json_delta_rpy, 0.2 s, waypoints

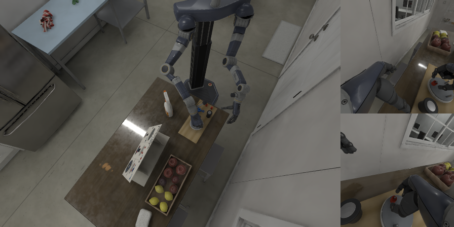R 661 -239 68, 2 30 -95, 100 -4 0, 18, tips 15 24 124, 15 70 125, 6 44 73, -10 41 64, -22 40 58. L 664 -53 133, -6 -61 -79, -99 -8 14, 96, tips 15 12 123, 21 -106 124, 4 -106 125, -13 -107 122, -28 -104 102. Base. Camera 1100 -509 1425, -40 4 -92, 22 97 -6

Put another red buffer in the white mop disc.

{"right": {"position": {"x": -14.0, "y": 8.2, "z": 38.3}, "rotation": {"roll": 0.4, "pitch": 0.0, "yaw": -2.3}, "thumb": {"thumb_x": -0.1, "thumb_y": 0.3, "thumb_z": 0.0}, "index": {"index_x": 0.0, "index_y": -0.6, "index_z": -0.1}, "middle": {"middle_x": -0.2, "middle_y": 0.2, "middle_z": 0.4}, "ring": {"ring_x": 0.0, "ring_y": -1.0, "ring_z": 0.9}, "little": {"little_x": 0.9, "little_y": 0.1, "little_z": 0.7}}, "left": {"position": {"x": -0.3, "y": 0.0, "z": 0.2}, "thumb": {"thumb_x": 0.0, "thumb_y": -0.1, "thumb_z": 0.0}, "index": {"index_x": 0.0, "index_y": 0.1, "index_z": 0.0}, "middle": {"middle_x": 0.0, "middle_y": 0.1, "middle_z": 0.0}}, "base": {"forward": 0.1, "left": 0.0, "turn_left": 0.0}}
